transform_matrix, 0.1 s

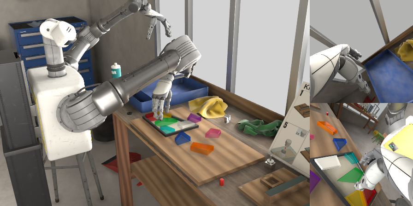R 481 -2 71, -4 -2 -100, -81 -59 5, 67, tips 12 9 134, 26 92 136, 7 93 135, -11 43 71. L 663 381 332, 0 0 -100, -100 0 0, 104, tips 9 10 133, 25 -112 135, 6 -113 135, -11 -113 131. Camera -117 -1180 688, 39 83 -39, 90 -44 -4
right matrix: 0.586 -0.809 -0.041 0.481 -0.810 -0.586 -0.024 -0.002 -0.005 0.047 -0.999 0.071; gripper: 0.067; thumb: 0.012 0.009 0.134; index: 0.026 0.092 0.136; middle: 0.007 0.093 0.135; ring: -0.011 0.043 0.071
left matrix: 0.000 -1.000 -0.002 0.663 -1.000 0.000 0.000 0.381 0.000 0.002 -1.000 0.332; gripper: 0.104; thumb: 0.009 0.010 0.133; index: 0.025 -0.112 0.135; middle: 0.006 -0.113 0.135; ring: -0.011 -0.113 0.131

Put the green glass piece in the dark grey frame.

right matrix: 0.588 -0.808 -0.042 0.482 -0.809 -0.587 -0.024 -0.002 -0.006 0.048 -0.999 0.064; gripper: 0.068
left matrix: 0.000 -1.000 -0.001 0.663 -1.000 0.000 0.001 0.381 -0.001 0.001 -1.000 0.332
